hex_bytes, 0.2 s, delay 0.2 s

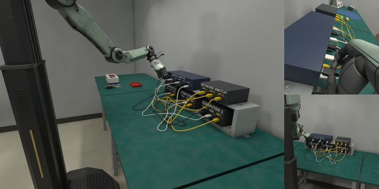R 171 260 1201, 36 93 3, 16 -2 -99, 5, tips 21 40 129, 25 73 131, 8 54 76, -13 51 67. Base. Camera 1211, -1 30 95, 100 2 0

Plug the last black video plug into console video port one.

8227FC805800800800FFF82080C806800800800800800800800800800800800800
